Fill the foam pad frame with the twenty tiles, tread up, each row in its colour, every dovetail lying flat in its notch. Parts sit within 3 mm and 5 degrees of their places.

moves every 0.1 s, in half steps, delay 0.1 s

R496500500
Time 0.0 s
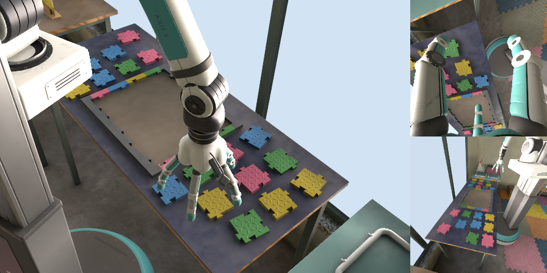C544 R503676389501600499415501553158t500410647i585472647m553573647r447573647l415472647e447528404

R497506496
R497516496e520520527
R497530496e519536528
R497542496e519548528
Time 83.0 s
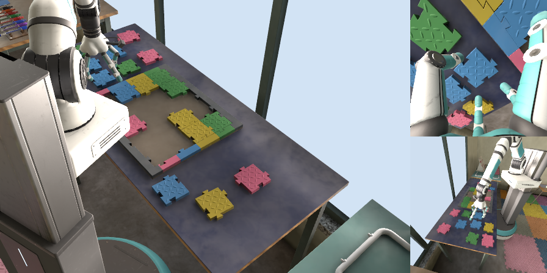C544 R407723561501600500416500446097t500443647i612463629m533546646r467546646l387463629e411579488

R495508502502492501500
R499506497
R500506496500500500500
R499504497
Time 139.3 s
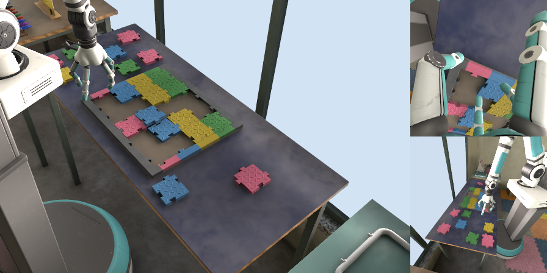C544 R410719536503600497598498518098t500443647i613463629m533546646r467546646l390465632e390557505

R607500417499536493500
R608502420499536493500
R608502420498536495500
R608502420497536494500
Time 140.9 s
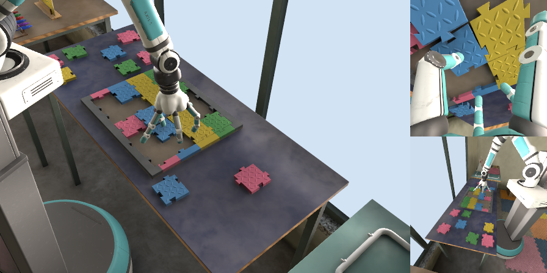C544 R483723482511599490577485437098t500443647i613463629m533546646r467546646l390465632e427568474

R499514497
R499510497
R496506498500504500500
R494504499500506500500
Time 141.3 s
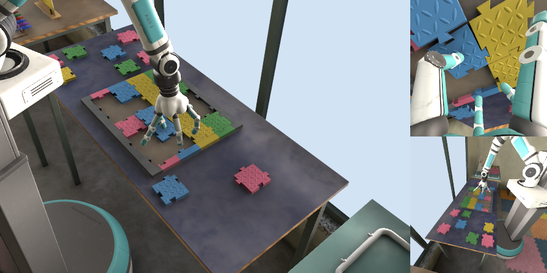C544 R483726482512599491576485437097t500443647i613463629m533546646r467546646l390465632e429570474

R494504499500506500500
R494502499500506500500
R495502497t500498500
hold
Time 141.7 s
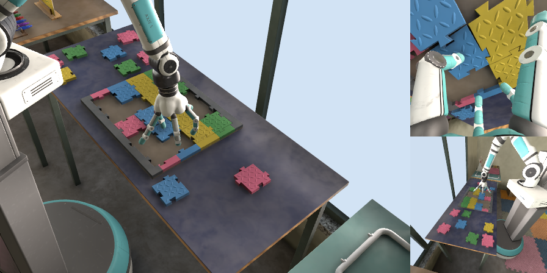C544 R482726483511599490573485434097t500444647i613463629m533546646r467546646l390465632e429570474

R497498496
R497492496t500497500
R499482497t500499500
R499474497
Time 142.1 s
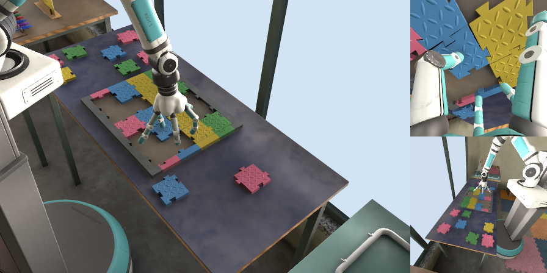C544 R482725483511599490573485433098t500442647i613463629m533546646r467546646l390465632e428569474

R499474497t500501500
R499480497
R500488496
hold
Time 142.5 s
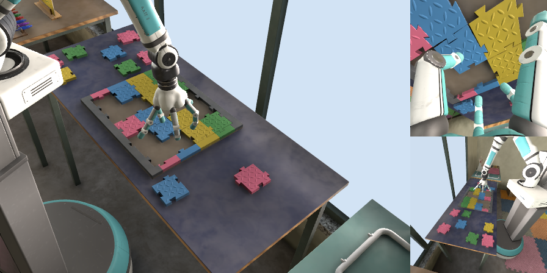C544 R482720483512599490573485433098t500443647i613463629m533546646r467546646l390465632e425566474

hold
R499502497
hold
R495500502
R487498511502502501500
R472494530502506501500
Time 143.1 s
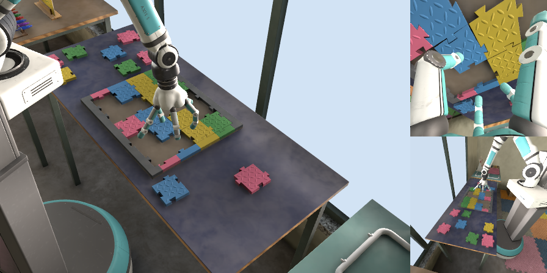C544 R482720483511599490573485433098t500443647i613463629m533546646r467546646l390465632e424566474

R453494552503510499500
R435496572504512500500
R428498581504514500500
R437500573504512500500
